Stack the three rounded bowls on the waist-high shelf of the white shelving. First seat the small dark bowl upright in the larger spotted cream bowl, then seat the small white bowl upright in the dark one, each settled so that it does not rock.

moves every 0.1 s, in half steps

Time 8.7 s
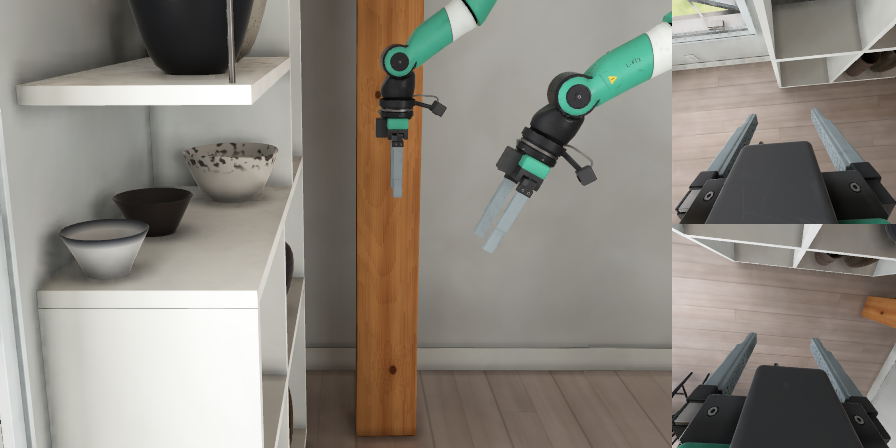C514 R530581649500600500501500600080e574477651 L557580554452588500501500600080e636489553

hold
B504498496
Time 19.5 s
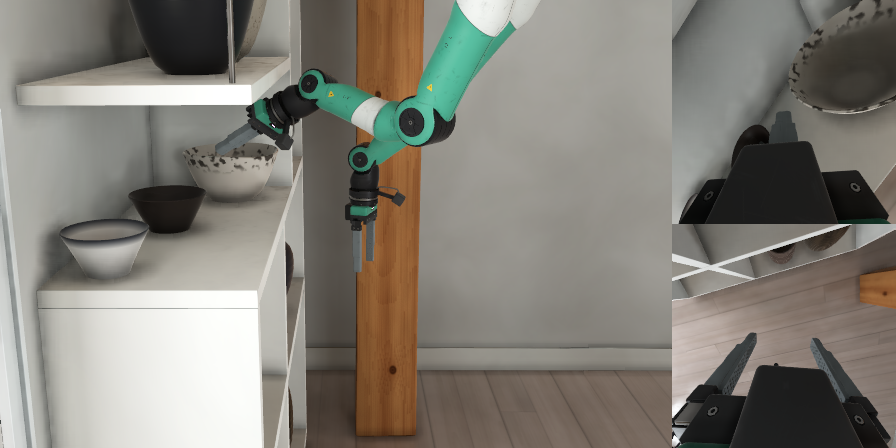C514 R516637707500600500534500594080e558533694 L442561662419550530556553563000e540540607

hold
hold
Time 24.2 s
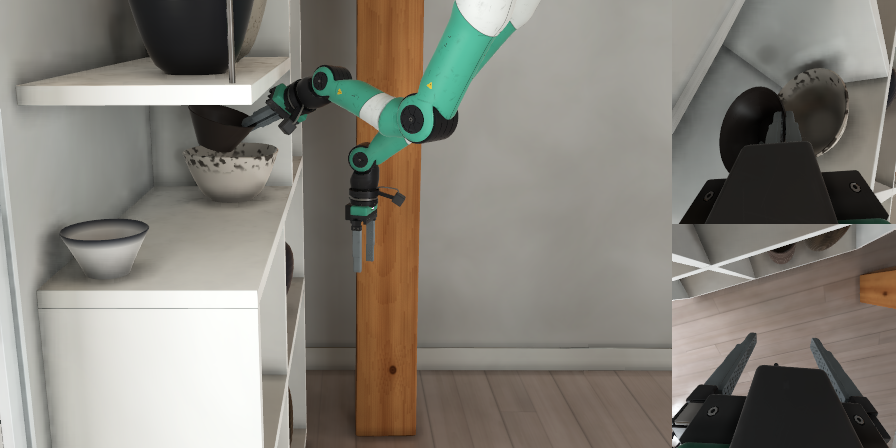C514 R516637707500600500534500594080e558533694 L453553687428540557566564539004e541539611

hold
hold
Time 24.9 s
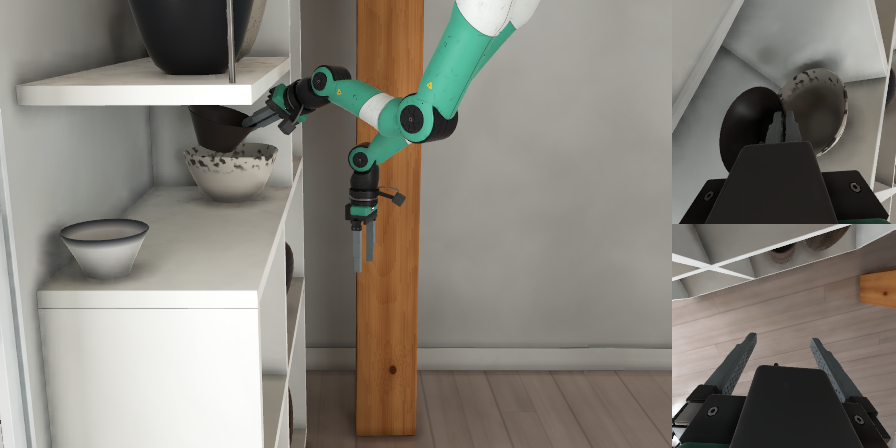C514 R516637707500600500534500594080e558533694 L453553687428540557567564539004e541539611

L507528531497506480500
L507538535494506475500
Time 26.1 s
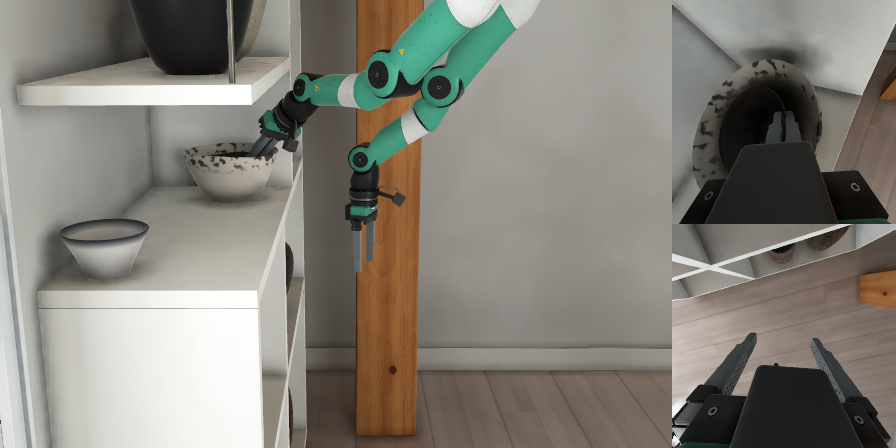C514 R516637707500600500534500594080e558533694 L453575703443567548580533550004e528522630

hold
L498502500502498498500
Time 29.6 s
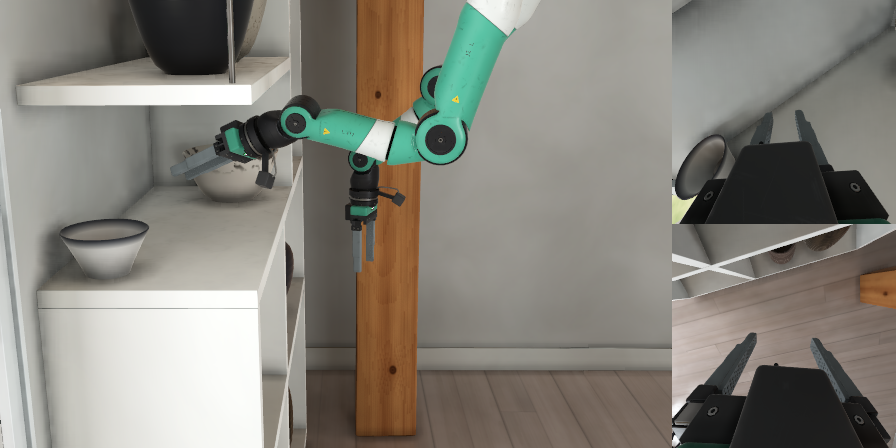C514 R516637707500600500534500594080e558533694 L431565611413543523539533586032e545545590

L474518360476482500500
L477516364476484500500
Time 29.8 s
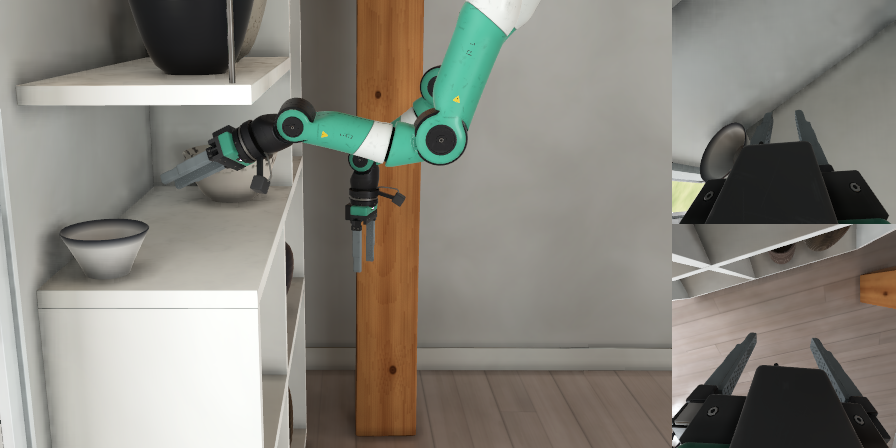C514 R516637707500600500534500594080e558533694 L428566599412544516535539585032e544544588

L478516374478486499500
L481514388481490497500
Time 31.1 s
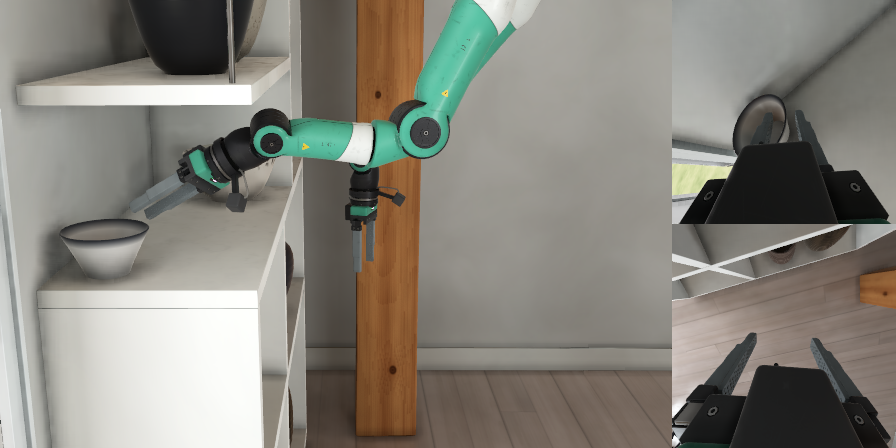C514 R516637707500600500534500594080e558533694 L422573576414551508535546581032e533540581

L471538494500500486500
L477530495500500490468
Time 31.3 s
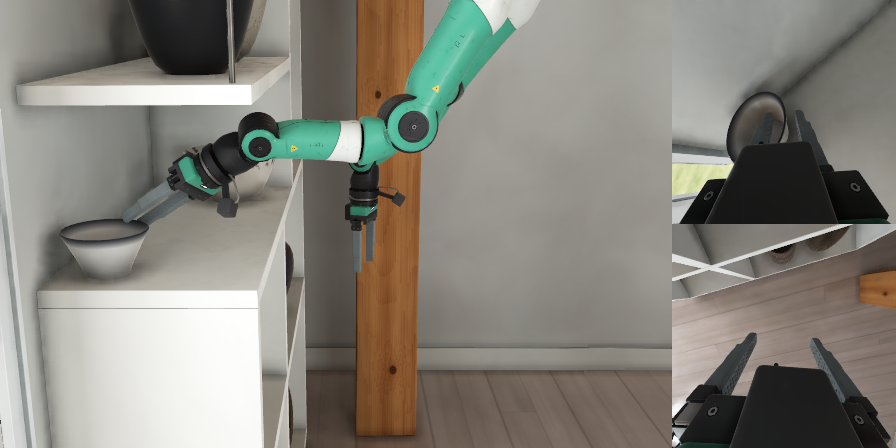C514 R516637707500600500534500594080e558533694 L418577575417556508538544581032e529537580

L486518498
L492510499
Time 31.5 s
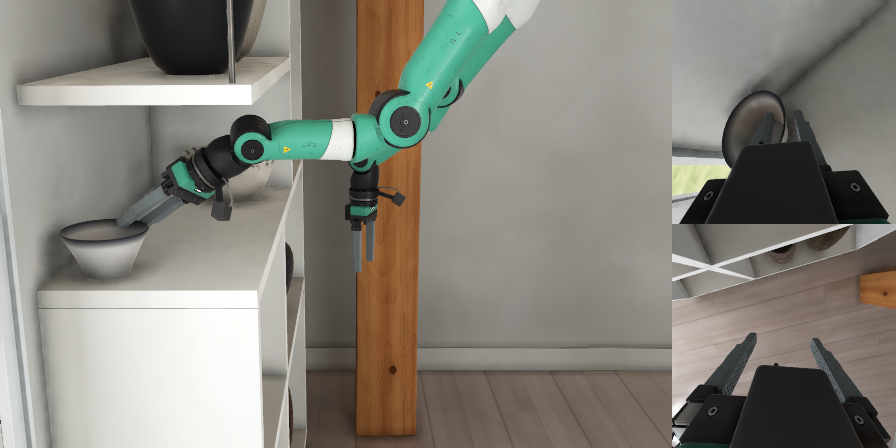C514 R516637707500600500534500594080e558533694 L416580575418557508539543581023e526536580

hold
hold
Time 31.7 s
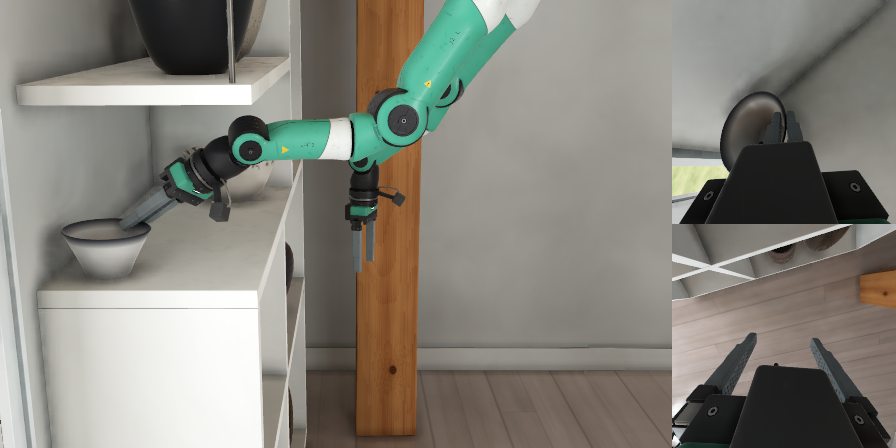C514 R516637707500600500534500594080e558533694 L416580575419557508539543581007e526535580

hold
hold
hold
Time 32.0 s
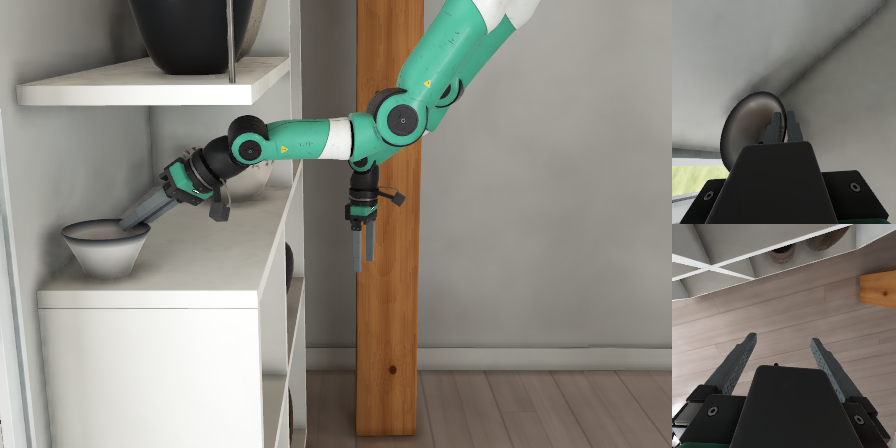C514 R516637707500600500534500594080e558533694 L416580575419558508539543581007e526535580

L502498500498496502500
L505490505497492505500
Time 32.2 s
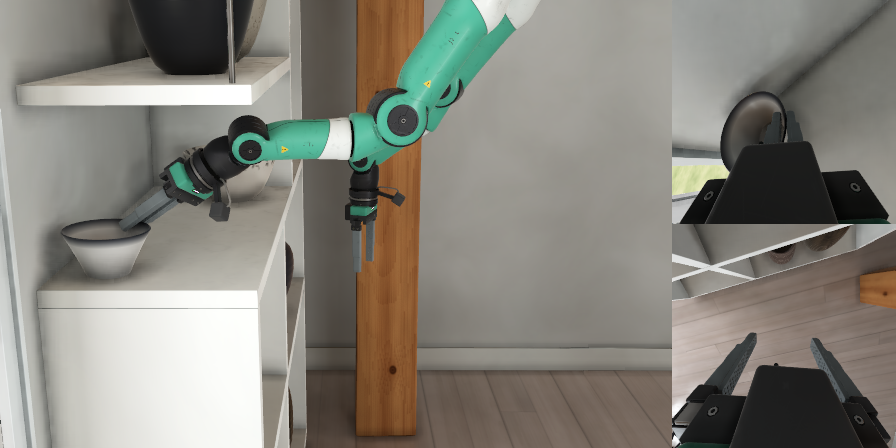C514 R516637707500600500534500594080e558533694 L416580575418557507538544582007e526536580

L511480519495488509500
L518470538496488511500
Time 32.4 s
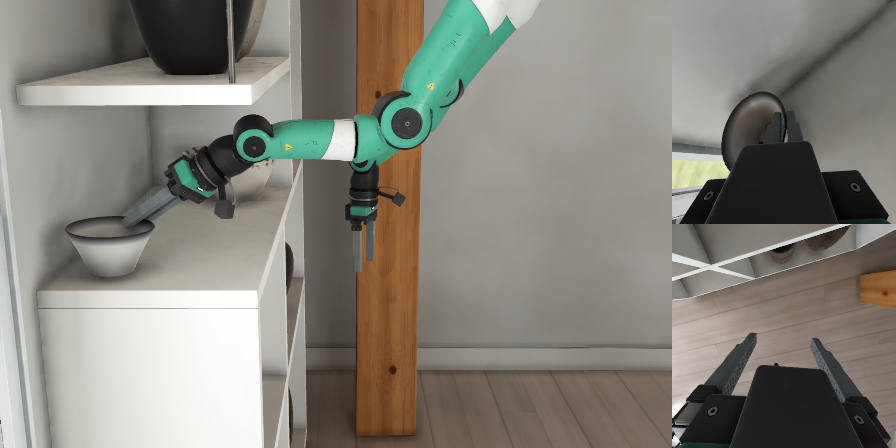C514 R516637707500600500534500594080e558533694 L417578576417556503534546582007e528537581

L527470567499494508500
L536474592503502504500
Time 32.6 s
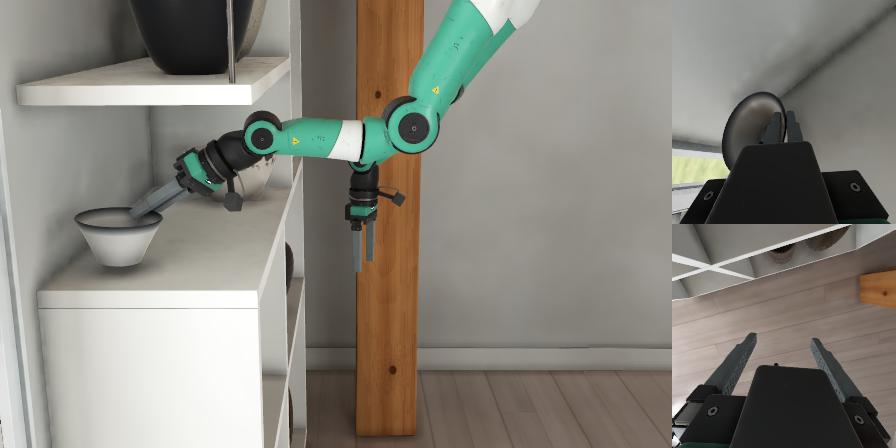C514 R516637707500600500534500594080e558533694 L420576582416554501531546583007e531539584

L542480613504512499500
L546482624502518500500
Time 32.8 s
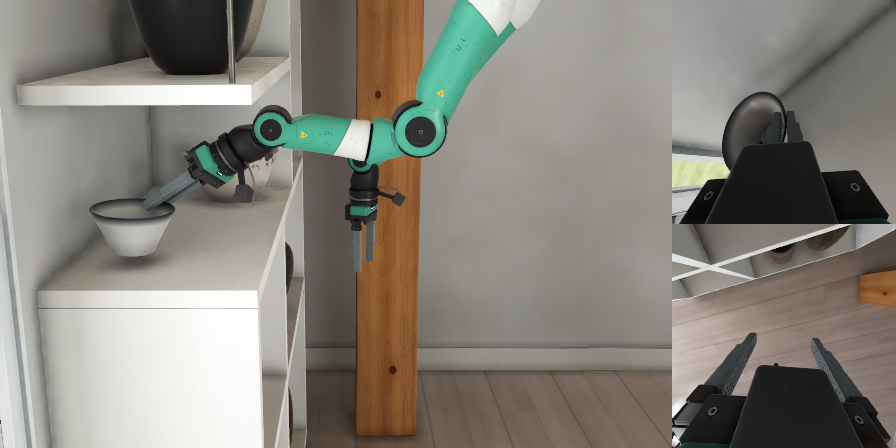C514 R516637707500600500534500594080e558533694 L422574589416554503532545583007e535541587

L547482632502522498500
L547480636500524498500
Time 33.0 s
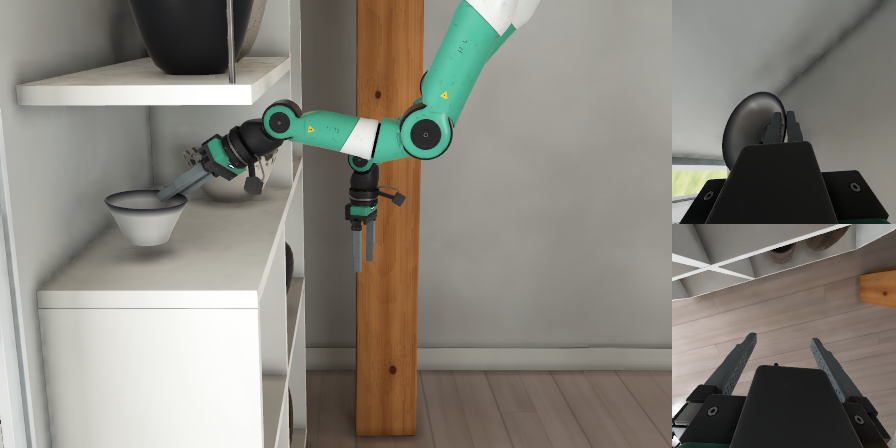C514 R516637707500600500534500594080e558533694 L427573602417555509539545581007e538542589

L545478637500526498500
L543474637500526498500
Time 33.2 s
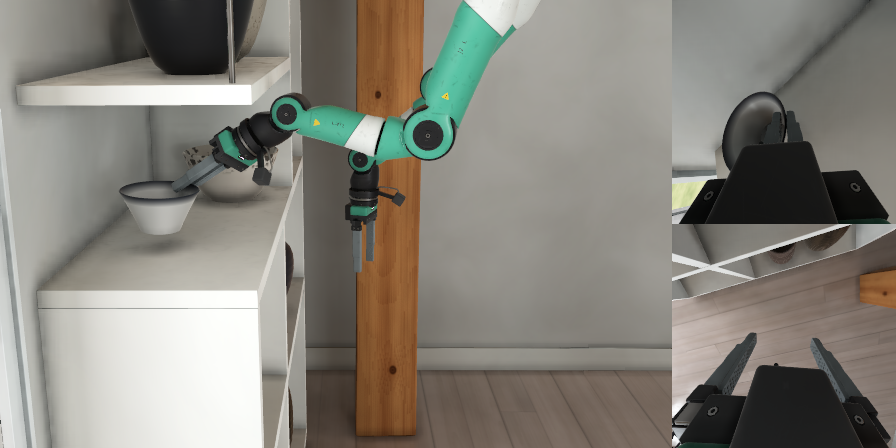C514 R516637707500600500534500594080e558533694 L431571613418556515545544578007e540543592

L543472637500526500500
L543468637501526504500
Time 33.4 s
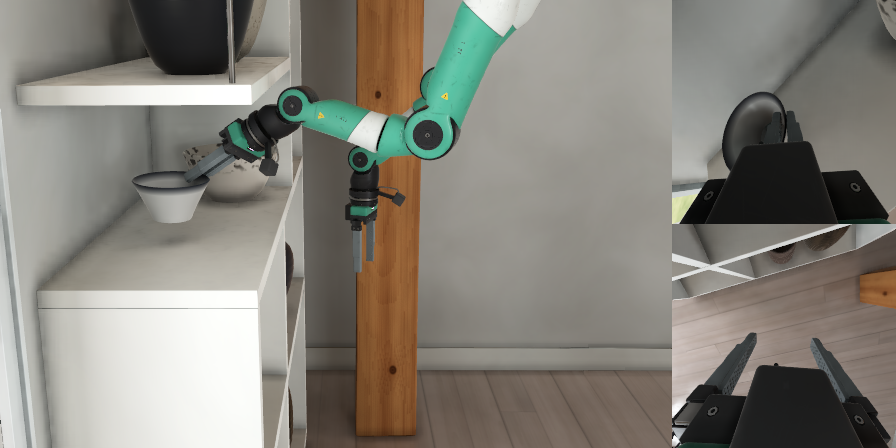C514 R516637707500600500534500594080e558533694 L435569625420556521550544574007e542543594

L541466637503526508500
L541462635504526510500
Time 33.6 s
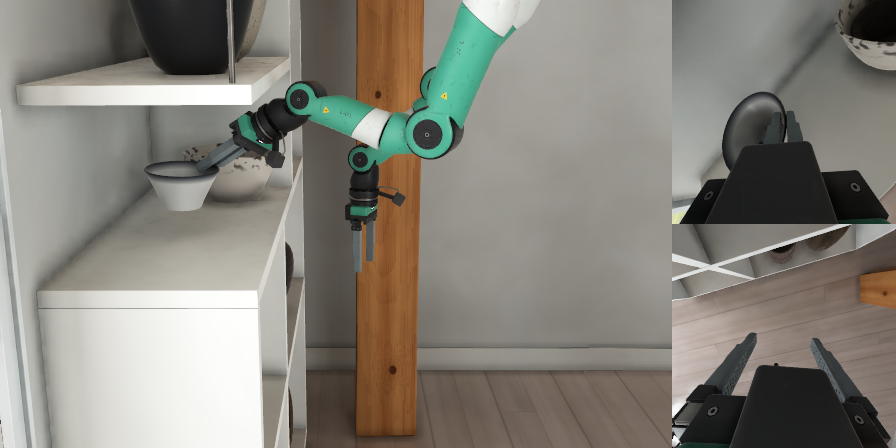C514 R516637707500600500534500594080e558533694 L438566636420554527554545571007e543543596

L541456633502526512500
L541452631500524514500
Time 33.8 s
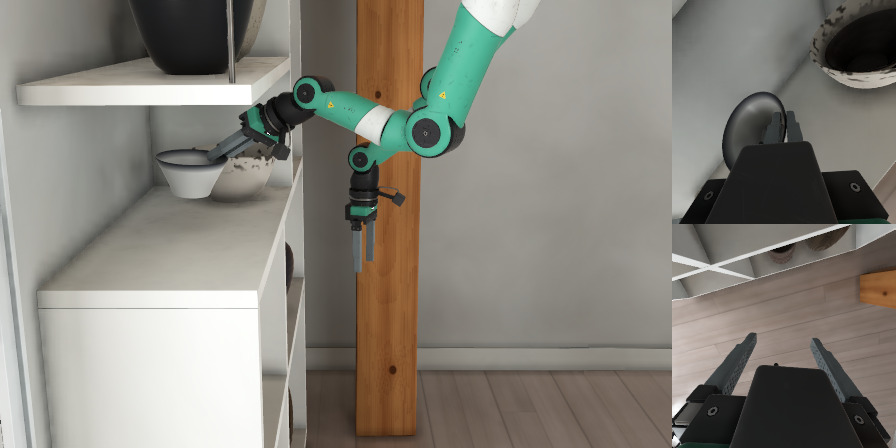C514 R516637707500600500534500594080e558533694 L441563644421552532557545568007e543543599

L538448626497526523500
L533446620496526529500
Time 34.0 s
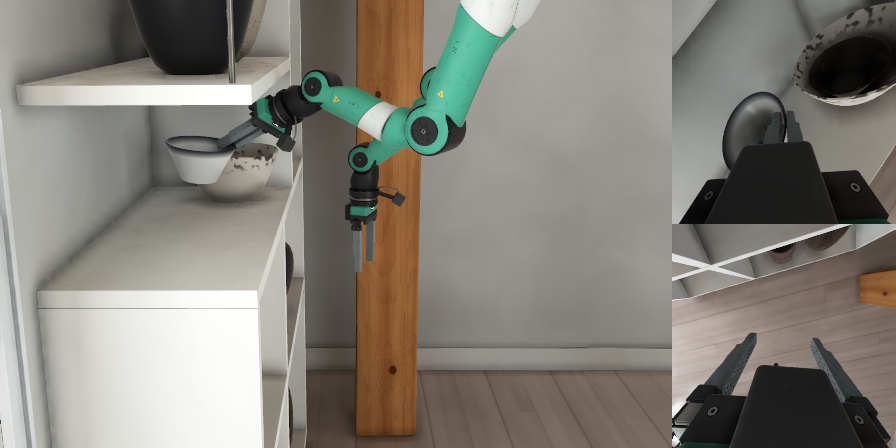C514 R516637707500600500534500594080e558533694 L445558658420547538559550563007e544543601

L527448611495530535500
L524454606497530533500
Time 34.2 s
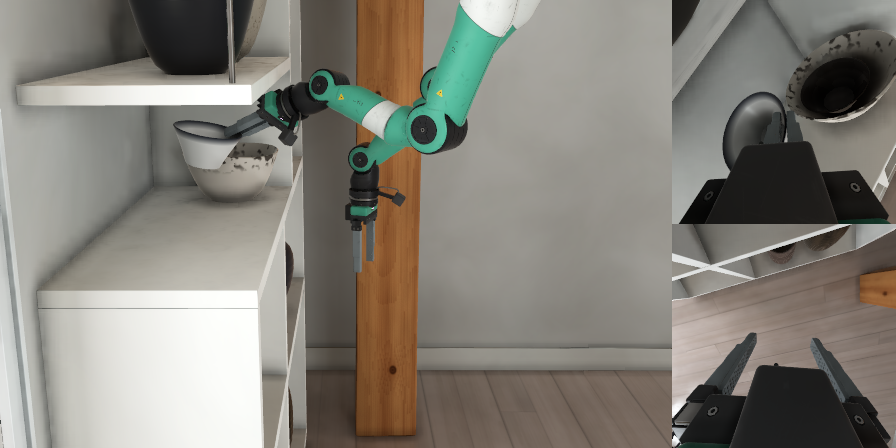C514 R516637707500600500534500594080e558533694 L447554667419539544559557557007e544543604

L526466601498532525500
L525480599498532514500
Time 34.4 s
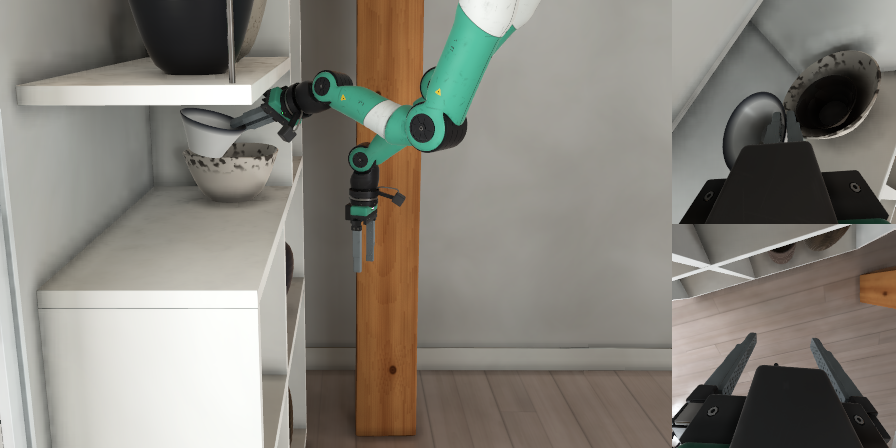C514 R516637707500600500534500594080e558533694 L450551676421534551560561552007e544542605

L522494588499528504500
L517504570500522498500
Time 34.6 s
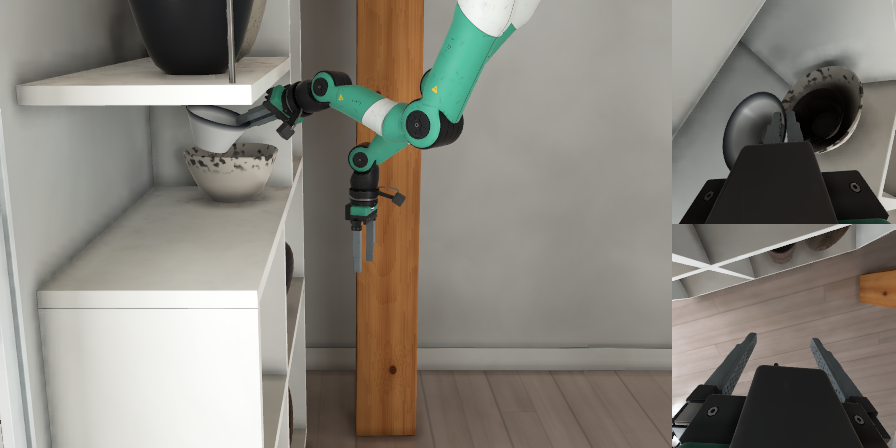C514 R516637707500600500534500594080e558533694 L451551683425533558563562546007e543541608

L511506543501514496500
hold
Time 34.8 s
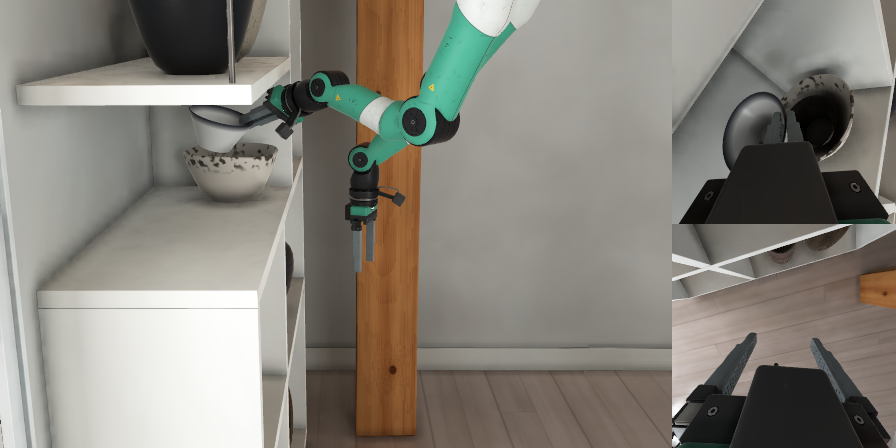C514 R516637707500600500534500594080e558533694 L452551687428534561566561544007e542540609

hold
hold
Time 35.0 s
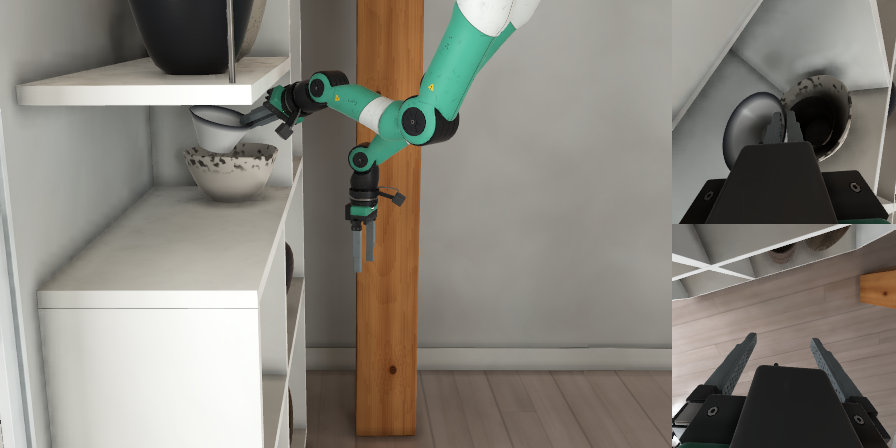C514 R516637707500600500534500594080e558533694 L452551687429535561567560544007e541540609

hold
L502506510499502494500
L505514519498502488500
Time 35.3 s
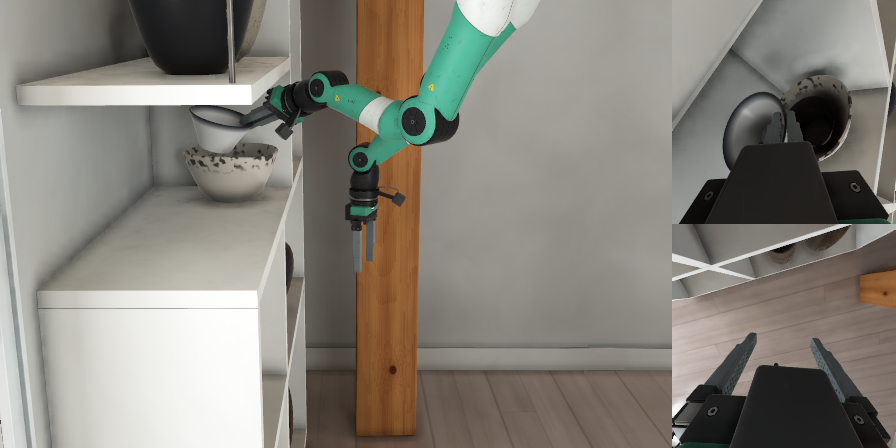C514 R516637707500600500534500594080e558533694 L452552687429535561567560544007e541540610

L507524533497504480500
L506534540496502476500
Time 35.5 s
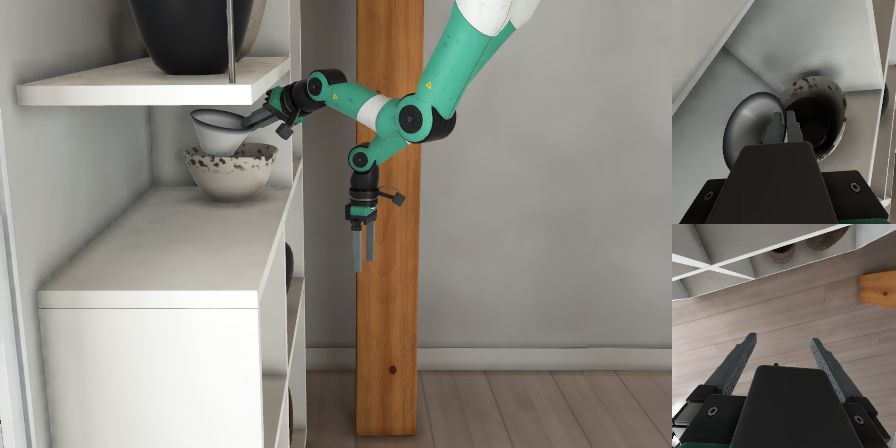C514 R516637707500600500534500594080e558533694 L453554690432539562571557543007e540539611

L503548548493498471500
L500560553491492471500
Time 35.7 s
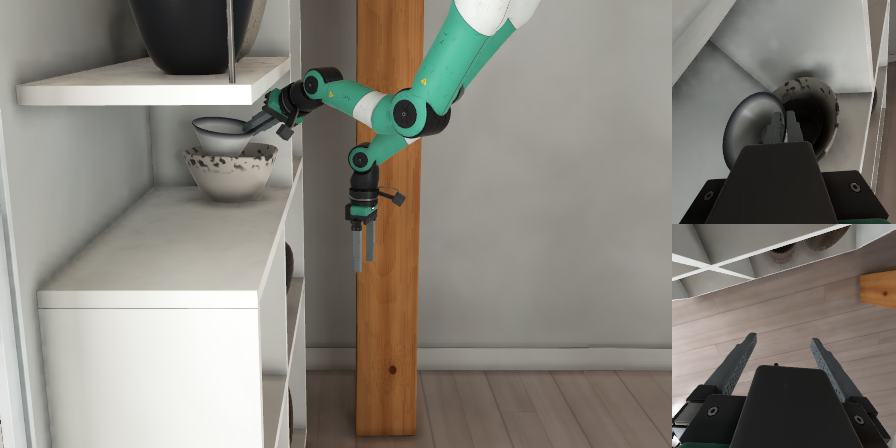C514 R516637707500600500534500594080e558533694 L453557693435546561575551542007e538537614

L495564549490484473500
L490560540493478479500
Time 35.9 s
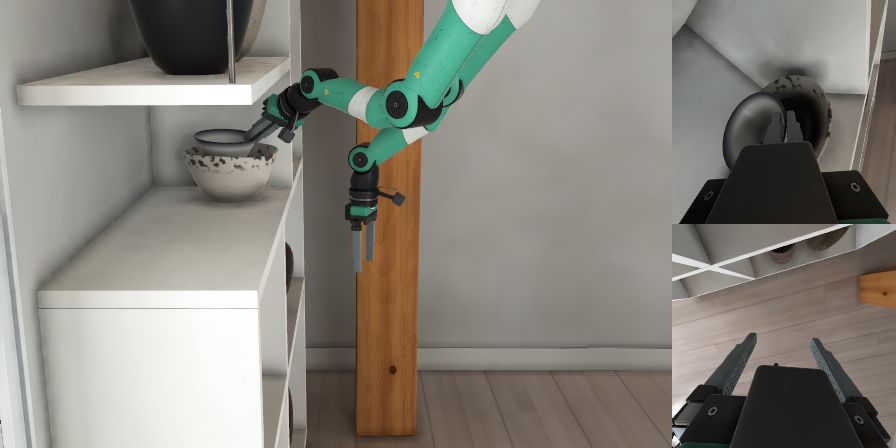C514 R516637707500600500534500594080e558533694 L453563698438553558578545543007e535533619

L490550530497476482500
L490538524502476486500
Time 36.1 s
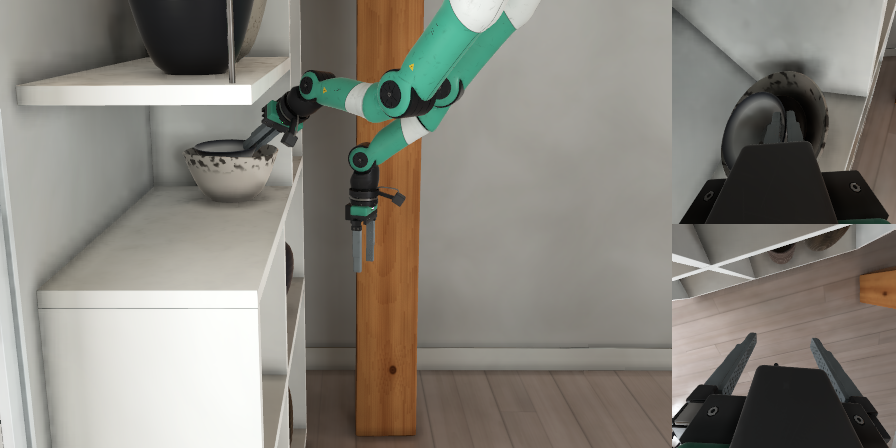C514 R516637707500600500534500594080e558533694 L452568701437557552577542548007e533529624

L493528517502480490500
L494522511503484491500
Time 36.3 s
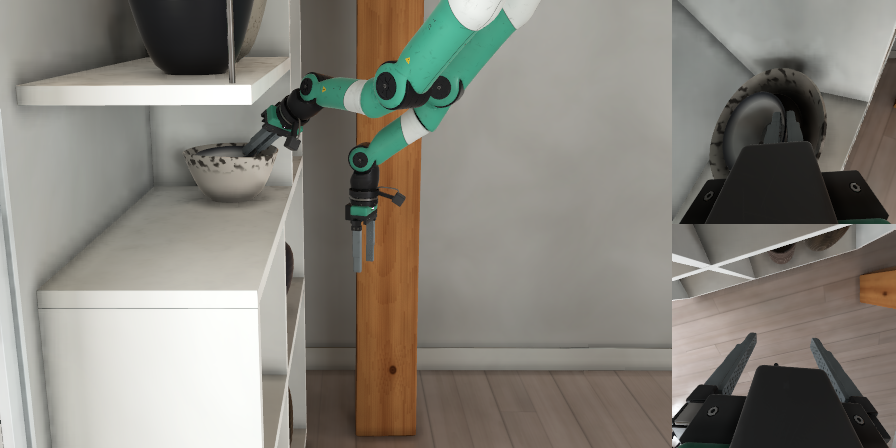C514 R516637707500600500534500594080e558533694 L452570702436559549576538552007e531526627

L495514509503488493500
L497510505503492495500
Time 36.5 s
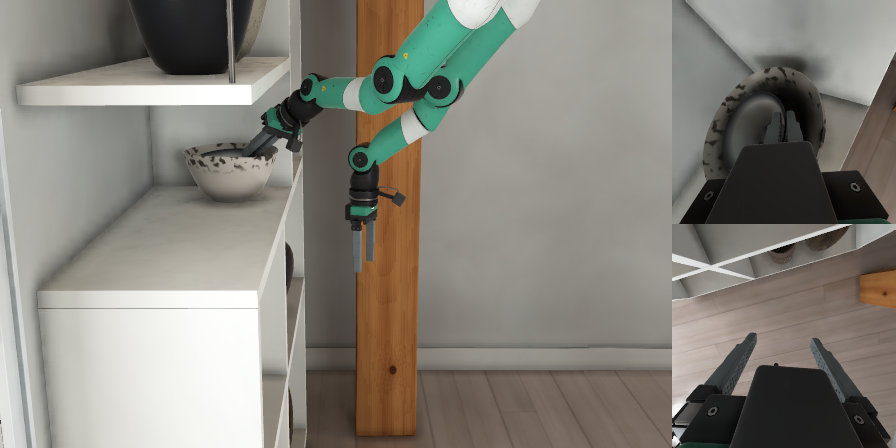C514 R516637707500600500534500594080e558533694 L451572704435560547574536557007e530524629

hold
hold
